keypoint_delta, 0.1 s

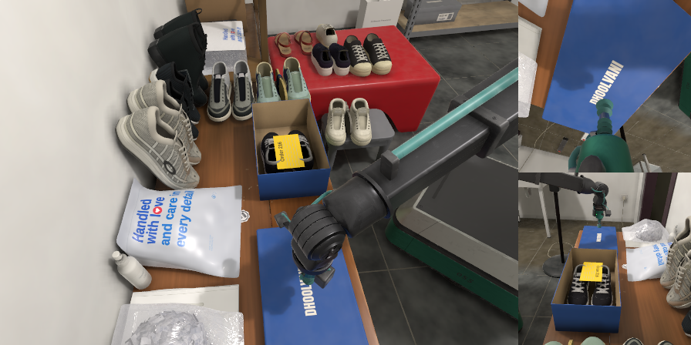R 63 583 210, 0 100 0, 70 0 72, 40. Camera 1101, -5 76 65, 100 6 0

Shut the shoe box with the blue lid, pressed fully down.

R500507501500499499500499499
